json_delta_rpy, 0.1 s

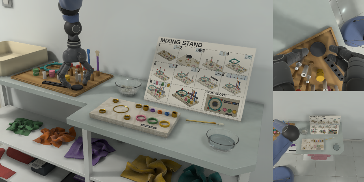R 716 -63 36, 0 0 -100, -98 18 0, 61, tips 0 -42 169, 15 41 170, -15 41 170. Base. Camera 133 -1137 518, 62 68 -40, 75 -66 3

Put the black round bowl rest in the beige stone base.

{"arm": {"position": {"x": 0.0, "y": -0.6, "z": -2.9}}}
